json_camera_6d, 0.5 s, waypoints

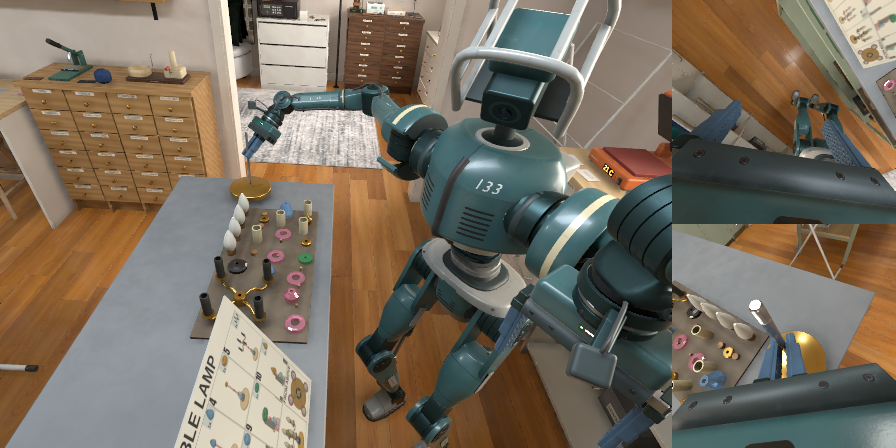R -294 -233 1248, -59 80 1, -65 -49 57, 8. L 227 167 392, -5 79 62, -55 -54 64, 110. Base. Camera 763, 5 -78 -62
{"right": {"position": [-0.294, -0.233, 1.248], "rotation": [-0.468, -0.332, -0.819, -0.655, -0.492, 0.574], "gripper": 0.008}, "left": {"position": [0.227, 0.167, 0.392], "rotation": [-0.836, 0.304, -0.457, -0.547, -0.539, 0.641], "gripper": 0.110}, "base": [0.000, 0.000, 0.000]}

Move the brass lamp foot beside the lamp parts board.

{"right": {"position": [-0.292, -0.227, 1.253], "rotation": [-0.465, -0.336, -0.819, -0.657, -0.490, 0.573], "gripper": 0.000}, "left": {"position": [0.229, 0.169, 0.391], "rotation": [-0.836, 0.303, -0.458, -0.546, -0.542, 0.638], "gripper": 0.110}, "base": [0.000, 0.000, 0.000]}
